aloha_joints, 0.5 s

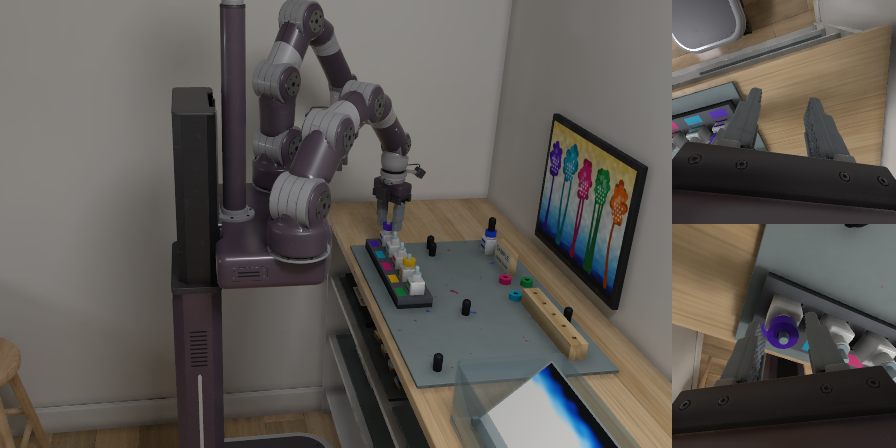R joints -53 45 20 66 0 48 -161, 363 209 94, 0 1 -100, 54 -84 -1, 44. L joints 45 -4 26 119 0 38 -72, 256 387 204, 0 0 -100, 45 89 0, 46. Torso joints 703. Base. Camera -152 -1610 898, 18 90 -40, 98 -18 4
[0.788, -0.069, 0.456, 2.083, -0.001, 0.668, -1.257, 0.49, -0.917, 0.792, 0.355, 1.149, 0.009, 0.842, -2.807, 0.47, 0.703, 0.000, 0.000, 0.000]

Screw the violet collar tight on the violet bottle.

[0.788, -0.069, 0.456, 2.083, -0.001, 0.668, -1.257, 0.49, -0.919, 0.792, 0.356, 1.148, 0.003, 0.842, -2.863, 0.25, 0.703, 0.000, 0.000, 0.000]
